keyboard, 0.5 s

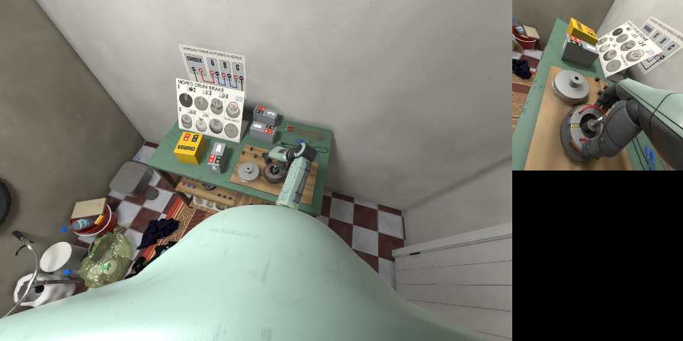R 101 834 514, 1 100 -1, -66 1 75, 74, tips 19 9 149, 31 102 150, 8 102 150, -13 51 67. Camera 928, 0 86 51, 100 0 0

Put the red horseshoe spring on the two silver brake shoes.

> a1 f9 l1 x15
